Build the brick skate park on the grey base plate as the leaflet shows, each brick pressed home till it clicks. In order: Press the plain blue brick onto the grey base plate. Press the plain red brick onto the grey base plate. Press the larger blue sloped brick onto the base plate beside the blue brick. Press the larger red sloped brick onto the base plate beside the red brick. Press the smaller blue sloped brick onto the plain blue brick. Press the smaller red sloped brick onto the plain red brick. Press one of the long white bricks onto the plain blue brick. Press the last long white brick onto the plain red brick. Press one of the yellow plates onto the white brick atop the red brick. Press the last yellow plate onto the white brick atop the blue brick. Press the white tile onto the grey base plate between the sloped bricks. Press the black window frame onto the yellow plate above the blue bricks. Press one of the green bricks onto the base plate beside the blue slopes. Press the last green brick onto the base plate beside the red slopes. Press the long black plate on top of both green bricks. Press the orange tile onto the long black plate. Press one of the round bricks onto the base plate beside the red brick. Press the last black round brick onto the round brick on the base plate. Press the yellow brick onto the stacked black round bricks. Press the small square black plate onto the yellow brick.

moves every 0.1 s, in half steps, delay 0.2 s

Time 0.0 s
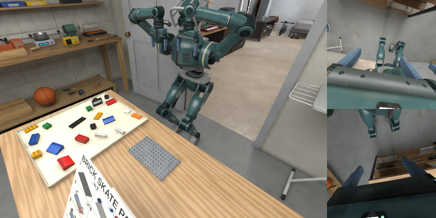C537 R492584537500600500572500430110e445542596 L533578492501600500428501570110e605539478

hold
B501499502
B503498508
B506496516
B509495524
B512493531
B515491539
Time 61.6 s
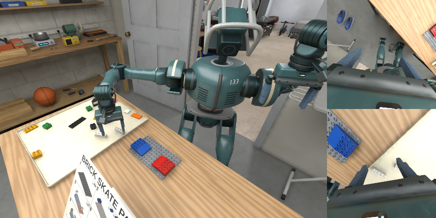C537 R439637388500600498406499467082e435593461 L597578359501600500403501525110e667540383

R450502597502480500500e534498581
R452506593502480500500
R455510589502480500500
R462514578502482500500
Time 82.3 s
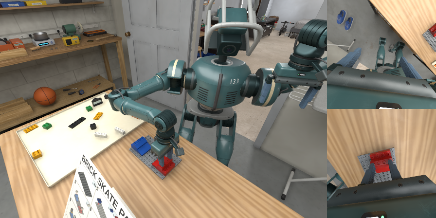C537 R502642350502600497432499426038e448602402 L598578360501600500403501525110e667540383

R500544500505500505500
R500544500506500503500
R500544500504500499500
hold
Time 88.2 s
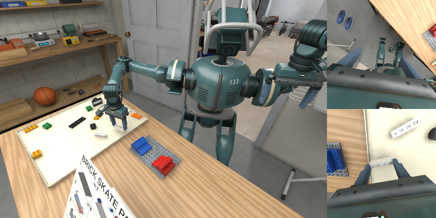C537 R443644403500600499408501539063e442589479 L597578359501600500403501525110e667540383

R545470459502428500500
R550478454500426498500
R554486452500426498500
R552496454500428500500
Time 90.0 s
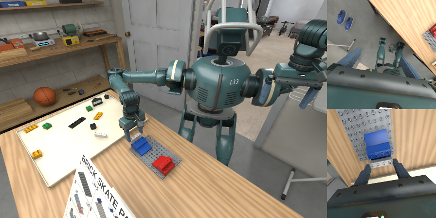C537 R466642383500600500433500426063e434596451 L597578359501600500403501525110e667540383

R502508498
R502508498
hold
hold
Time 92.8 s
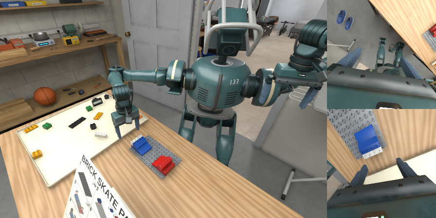C537 R456636384500600499417500445082e435594456 L597578359501600500403501525110e667540383

R390508529502562502500
R400514524502558502500
R419522518500548502500
R442528513500538502500
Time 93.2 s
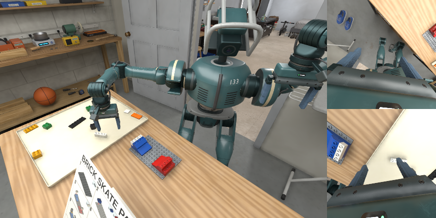C537 R431636390500600500401500489082e436592465 L597578359501600500403501525110e667540383

R469530508500522500500
R490526503500508500500
hold
R500504500
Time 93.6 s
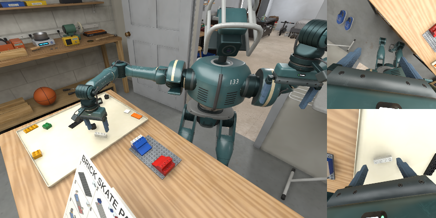C537 R418641393501600500402501518082e437592466 L597578359501600500403501525110e667540383

hold
hold
R500514500500502502500
R500528500
R500536500498500500500
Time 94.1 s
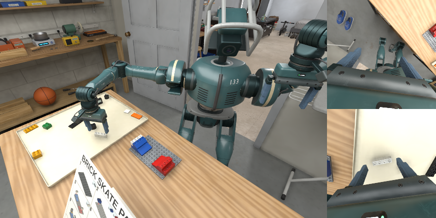C537 R418643393500600500402500518082e437591466 L597578359501600500403501525110e667540383

R498536500
R500526500
R500514500
hold
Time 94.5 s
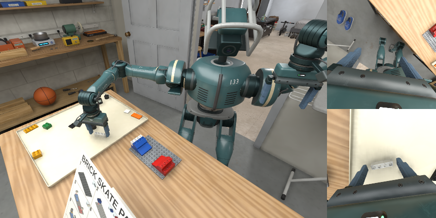C537 R418650393500600499402500519082e437591467 L597578359501600500403501525110e667540383

R500502500
hold
hold
R500500500500500500460
R500500500500500500460
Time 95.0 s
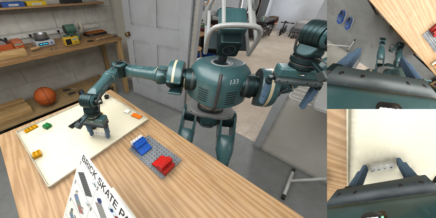C537 R418652393500600499402500519082e437591467 L597578359501600500403501525110e667540383

R500500500500500500460
R500500500500500500460
R500500500500500500460
R500500500500500500490
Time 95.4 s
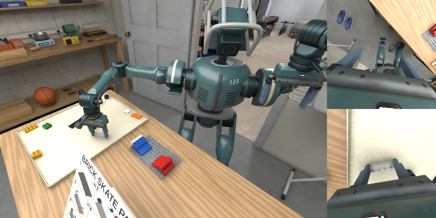C537 R418652393500600499402500519063e437591467 L597578359501600500403501525110e667540383

R500498500500500500490
R500488500500500500490
R504474497500498500500
R522464489500490500500
R541462477500482500500
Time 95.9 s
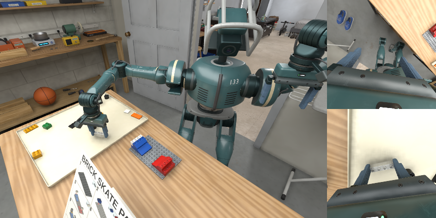C537 R418650393500600499402500519063e437591467 L597578359501600500403501525110e667540383

R563462463500478500500
R580466455502474500500
R589474450502472498500
R591478449500470498500
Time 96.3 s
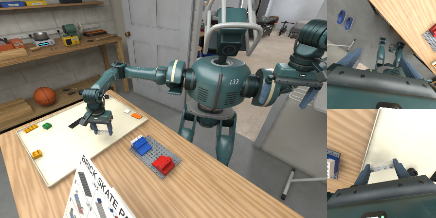C537 R428642387500600499400500506063e436592464 L597578359501600500403501525110e667540383

R593482449500470500500e492514435
R593484449500470500500e493508429
R593488447500472498500e500512419
R591490447500472498500e505518414
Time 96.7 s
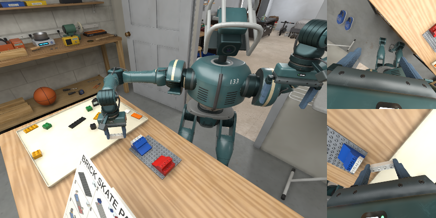C537 R448637377500600500401500483063e434596452 L597578359501600500403501525110e667539383

R595492447500470500500e509514410
R593494449500470500500e515510409
R595496447500472500500e521512408
R593498447500472498500e527496409
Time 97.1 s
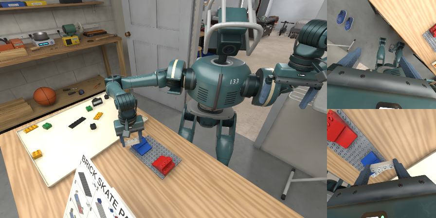C537 R468635366500600500407500462063e435599434 L597578359501600500403501525110e667539383

R593502447500470500500e533490411
R593504447500470500500e539480412
R591508449500472500500e545480417
R586514452500474500500e545494427
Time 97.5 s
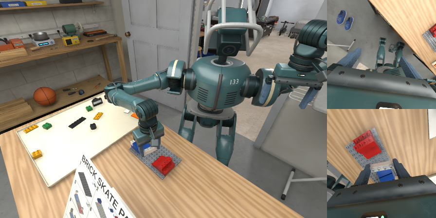C537 R489635355500600500418500443063e441599414 L597578359501600500403501525110e667540383

R573522461498476498500e541508443
R554530470498480498500e531512461
R528532483500488500500
R509526495500496500500
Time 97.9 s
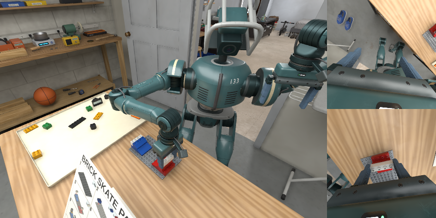C537 R506638346500600500430500429063e451597397 L597578359501600500403501525110e667539383

R500516500
hold
R500500500
hold
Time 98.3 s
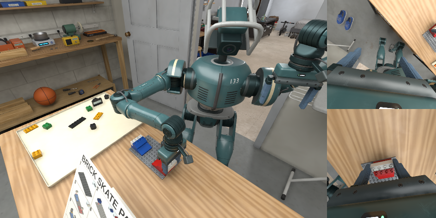C537 R508643344500600500433500426063e453599395 L597578359501600500403501525110e667539383

hold
R496502503498500500500
R493502507
R493504507
R496506503
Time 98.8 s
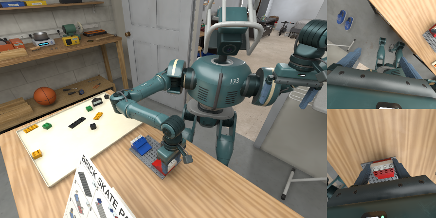C537 R508643345500600499432500426063e453599395 L597578359501600500403501525110e667539383

R498508502
R498506500
R498506500
hold
hold
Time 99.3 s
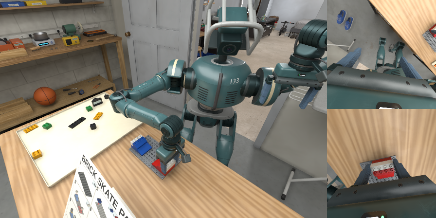C537 R507644345500600499432500426063e452600397 L597578359501600500403501525110e667539383

hold
R498504500
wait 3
R500502500
hold
hold
R500506500
R500512500
R500518500
R500524500
R500528500
R498530502
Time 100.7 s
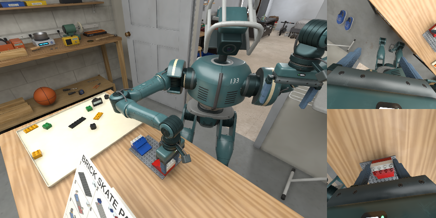C537 R507644345500600499432500426063e452600397 L597578360501600500403501525110e667539383

R498524502
R498526502
R498528502
hold
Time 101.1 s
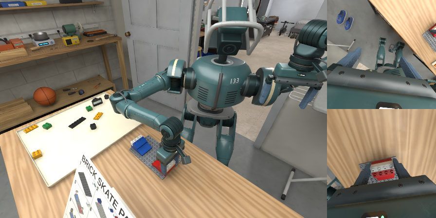C537 R507646345501600499433499426063e452601397 L597578360501600500403501525110e667539383

hold
hold
R498510502500500502510
R498504502
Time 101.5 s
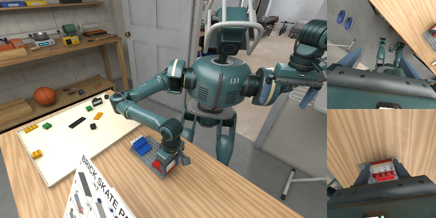C537 R507647345501600499433500426063e452601397 L597578360501600500403501525110e667539383

R500498500500500500500
R500488500500500500512
R502470498
R498452502500502500468
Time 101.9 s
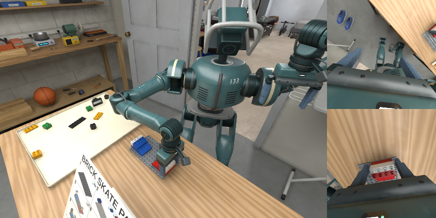C537 R507647346500600499433500426077e452601397 L597578359501600500403501525110e667539383

R471454525498510498500
R439468551500516500500
R419480569500522500500
R417488572500522500500
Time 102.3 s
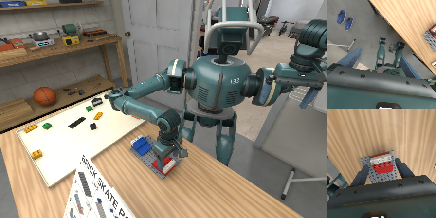C537 R503639349501600499429499429071e450598399 L597578359501600500403501525110e667539383

R414494574502522500500
R415496572502522500500
R414498574502524500500
R414500574500524500500
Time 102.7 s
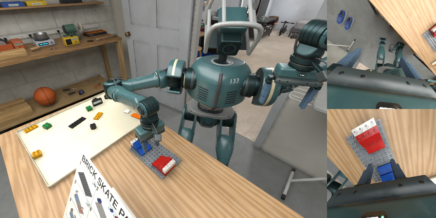C537 R485637364500600499419499442050e439597419 L597578359501600500403501525110e667539383

R414500574500522500500
R414500574502522500500
R415502572502522500500
R412502574502524500500e515490605
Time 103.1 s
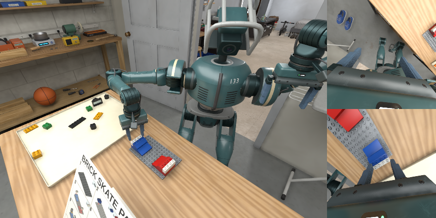C537 R466636380500600499410500456050e434595445 L597578359501600500403501525110e667539383

R414502574500524500500e522490597
R414502574500524500500e527492590
R414504574500522502500
R417506572502522502500
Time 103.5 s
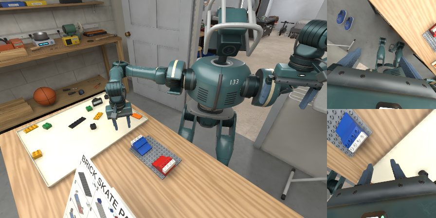C537 R447637395501600499404500473050e437592467 L597578359501600500403501525110e667540383

R414506574502522500500
R415506572502522500500
R417508572500524500500e525498541
R417510572500524500500
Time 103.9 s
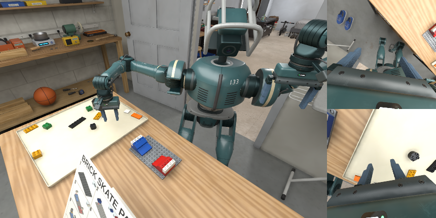C537 R429638411500600500401500489050e444590483 L597578359501600500403501525110e667540383

R415510572500522500500
R419514571502520502500
R430516560502520502500
R444518547500516502500
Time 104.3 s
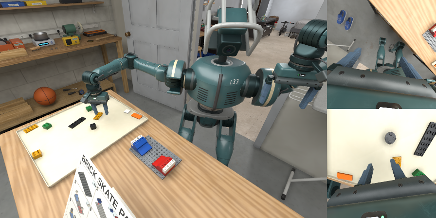C537 R410640426501600500400501506050e448589491 L597578359501600500403501525110e667540383

R466522530500510500500
R486524512e500506500
R496516503e500506500
Re500502500
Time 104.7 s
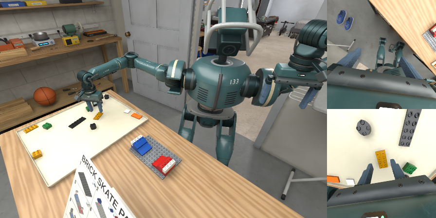C537 R400644435500600500401501516050e450588492 L597578359501600500403501525110e667540383

hold
hold
R502516500500502502500
R504530500
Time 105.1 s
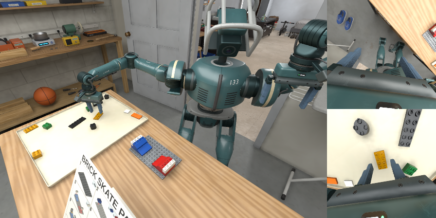C537 R400646435500600500401500516050e450588492 L597578359501600500403501525110e666540383

R502534502
R500528500
R500518500
R500510500
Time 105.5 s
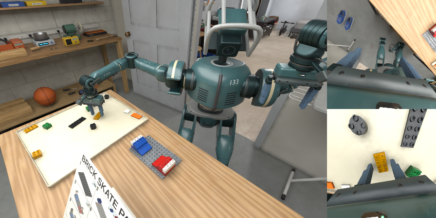C537 R400651435499600500401499517050e450588492 L597578359501600500403501525110e666540383

hold
hold
hold
R500500500500500500460
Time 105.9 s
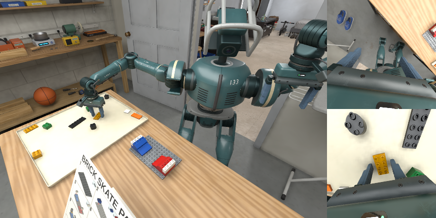C537 R400653435499600500401499517050e450588492 L597578359501600500403501525110e666540383

R500500500500500500460
R500500500500500500460
R500500500500500500464
hold
hold
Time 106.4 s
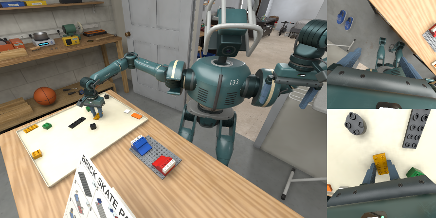C537 R400653435499600500401499517031e450588492 L597578359501600500403501525110e666540383

R500492498
R502482498500498500500
R514474488500488500500e502502502
R534474472500474500500e500508502
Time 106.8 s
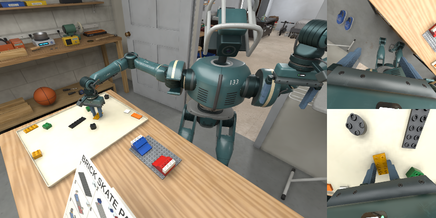C537 R400652435499600500401499517031e450588492 L597578359501600500403501525110e666540383

R554474452500458500500
R572476436500446498500
R586478426500438498500
R592480421500434498500
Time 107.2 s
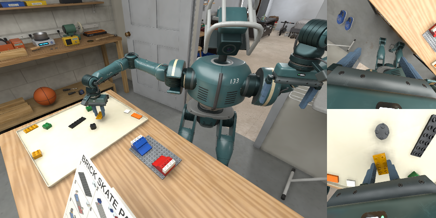C537 R409647428499600499400499493031e450589492 L597578359501600500403501525110e667539383

R595482417500432500500e473512458
R595484417500432498500
R597484415500432498500
R597484415500432498500
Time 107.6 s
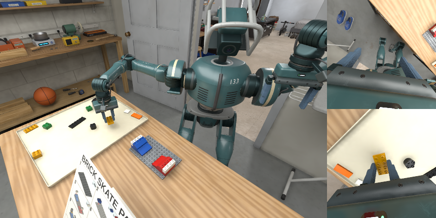C537 R429642411499600500415499447031e446589487 L597578359501600500403501525110e667539383

R597486415500432498500
R597488415500430498500
R597490415500432500500
R597490417500432500500
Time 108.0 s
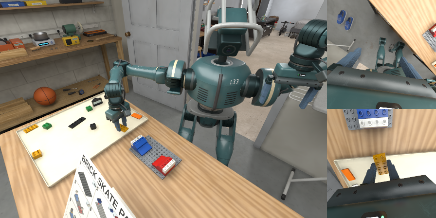C537 R450639393500600500452500412031e438592470 L597578359501600500403501525110e667540383

R597490417500432498500e492510370
R597490415498432498500e506504368
R597492415498432500500
R597496415500430500500
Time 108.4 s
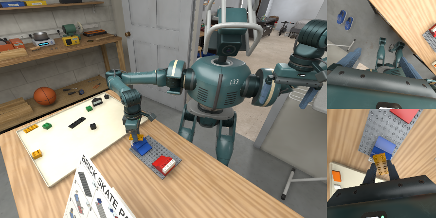C537 R471637376500600501501501400031e434595443 L597578359501600500403501525110e667540383

R595498417500434498500
R590500422500438498500
R581502433498444500500
R565508446498454500500
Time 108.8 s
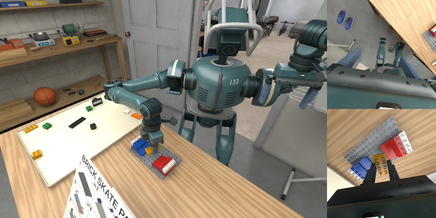C537 R492636358500600501549501413031e440596415 L597578359501600500403501525110e667540383

R543514461498468500500
R521522480500484500500
R507520495500494498500
hold
